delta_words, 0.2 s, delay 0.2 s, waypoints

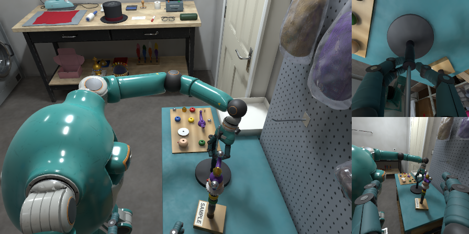R -72 523 254, 26 7 96, 96 -13 -25, 126, tips 0 -75 146, 12 74 147, -12 74 147. L 157 804 683, -27 95 -16, 53 0 -85, 19, tips 0 18 145, 12 -19 146, -12 -17 146. Base. Camera 934, -1 65 76, 100 1 0

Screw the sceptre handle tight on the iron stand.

R right 1 down 1 near 1 tipaway 0 L up 1 near 1 cw 51 close 14t500489496i500510496m500508498 B500500500
